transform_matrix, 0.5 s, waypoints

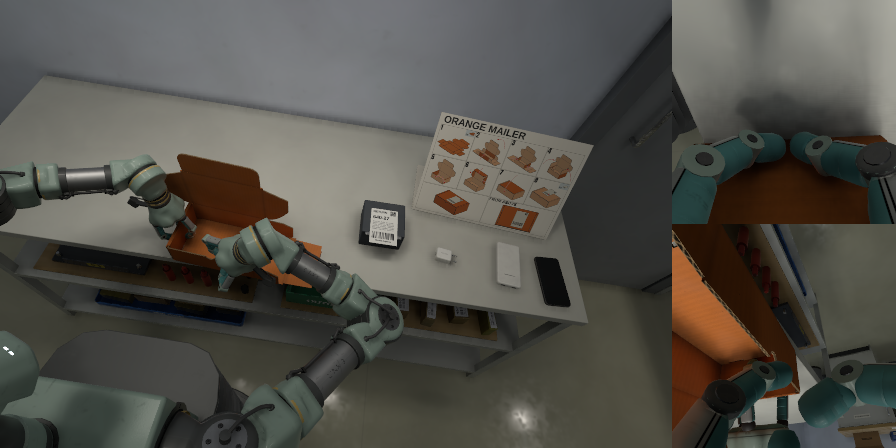R 436 -65 919, 17 52 -84, -63 71 31, 11, tips 0 -2 148, 16 9 108, -16 10 108. L 546 95 824, -2 -13 -99, 92 38 -7, 10, tips 0 14 145, 8 -3 145, -15 -8 146. Base. Camera 46 -313 1754, 55 0 -84, 13 -99 9
right matrix: -0.757 -0.632 0.167 0.436 -0.479 0.710 0.516 -0.065 -0.445 0.310 -0.840 0.919; gripper: 0.011; thumb: 0.000 -0.002 0.148; index: 0.016 0.009 0.108; middle: -0.016 0.010 0.108
left matrix: -0.389 0.921 -0.016 0.546 0.914 0.384 -0.132 0.095 -0.115 -0.066 -0.991 0.824; gripper: 0.010; thumb: 0.000 0.014 0.145; index: 0.008 -0.003 0.145; middle: -0.015 -0.008 0.146
base: 0.000 0.000 0.000

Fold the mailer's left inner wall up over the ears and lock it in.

right matrix: -0.588 -0.805 0.079 0.421 -0.794 0.593 0.132 -0.231 -0.153 0.014 -0.988 0.905; gripper: 0.009; thumb: 0.000 0.000 0.147; middle: -0.017 0.009 0.108
left matrix: -0.401 0.916 -0.017 0.538 0.910 0.396 -0.122 0.095 -0.105 -0.065 -0.992 0.877; gripper: 0.041; thumb: 0.000 0.029 0.147; index: 0.025 -0.015 0.146; middle: -0.025 -0.015 0.146
